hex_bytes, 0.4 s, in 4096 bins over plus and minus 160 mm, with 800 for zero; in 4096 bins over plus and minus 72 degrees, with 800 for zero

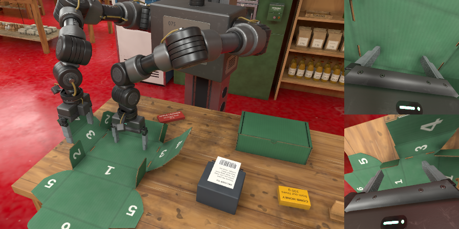R -312 554 723, 0 100 0, 34 0 94, 105. L -153 650 769, 0 100 -1, -94 0 34, 110. Base. Camera 665, 0 56 83, 100 -1 0

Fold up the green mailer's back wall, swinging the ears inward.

7FF7049977F97FF7FF00B800800800800800800000800800800
